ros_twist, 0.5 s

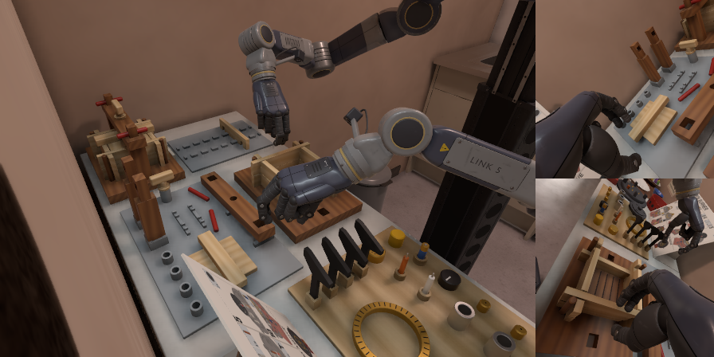R 502 -144 134, 0 0 -100, 4 100 0, 25, tips 15 27 125, 24 67 125, 6 67 125, -10 41 60, -22 41 54. L 605 149 149, 24 -12 -96, -94 21 -26, 46, tips 15 -16 124, 24 -78 125, 6 -78 125, -10 -40 66, -22 -39 60. Base. Camera 788 543 549, -29 -75 -59, -93 36 0

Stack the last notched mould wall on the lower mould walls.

right_twist: {linear: {x: 0.029, y: -0.145, z: -0.016}, angular: {x: 0.05, y: -0.04, z: -0.69}}
right_gripper: {position: 0.026}
right_thumb: {thumb_x: 0.000, thumb_y: 0.000, thumb_z: 0.000}
right_index: {index_x: 0.000, index_y: 0.000, index_z: 0.000}
right_middle: {middle_x: 0.000, middle_y: 0.000, middle_z: 0.000}
right_ring: {ring_x: -0.001, ring_y: 0.001, ring_z: 0.005}
right_little: {little_x: 0.002, little_y: -0.003, little_z: 0.007}
left_twist: {linear: {x: 0.181, y: -0.075, z: -0.139}, angular: {x: 0.07, y: 0.25, z: 0.65}}
left_gripper: {position: 0.047}
left_thumb: {thumb_x: 0.000, thumb_y: 0.000, thumb_z: 0.000}
left_index: {index_x: 0.000, index_y: 0.000, index_z: 0.000}
left_middle: {middle_x: 0.000, middle_y: 0.000, middle_z: 0.000}
left_ring: {ring_x: 0.000, ring_y: 0.000, ring_z: 0.000}
left_little: {little_x: 0.000, little_y: 0.000, little_z: 0.000}
cmd_vel: {linear: {x: 0.000, y: 0.000}, angular: {z: 0.000}}
